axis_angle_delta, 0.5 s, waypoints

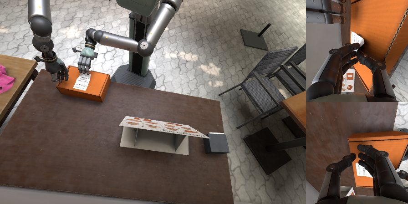R 681 -179 134, 10 2 -99, -97 -21 -10, 3, tips 0 -11 145, 23 10 147, 0 10 146, -23 9 146. L 566 -107 120, 85 19 -49, -48 -12 -87, 0, tips 0 7 145, 23 -2 145, 0 -7 147, -23 -3 146. Base. Camera 999 395 883, -49 -4 -87, -36 92 16

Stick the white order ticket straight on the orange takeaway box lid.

right position: -1.5 1.9 -3.1; rotation: 0.16 0.17 -0.97 0.5; gripper: 0.4; thumb: 0.0 0.0 0.0; index: 0.0 0.0 0.0; middle: 0.0 0.0 0.0; ring: 0.0 0.0 0.0
left position: 0.0 0.0 0.0; thumb: 0.0 -0.4 -0.2; index: 0.0 0.0 0.0; middle: 0.0 0.8 -0.4; ring: 0.0 0.0 0.0
base: 0.0 0.0 0.0
